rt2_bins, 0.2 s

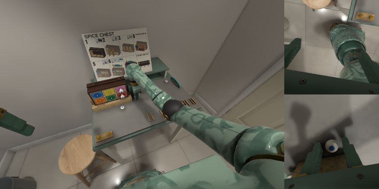R 587 -97 840, 0 0 -100, -100 -8 0, 38. L 307 275 1125, 0 0 -100, 0 -100 0, 110. Base. Head -16 48. Camera 152 -21 1346, 64 -18 -74, -27 -96 0

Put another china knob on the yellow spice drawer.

0 128 128 128 128 128 128 255 128 128 128 128 128 128 0 128 128 128 128 128
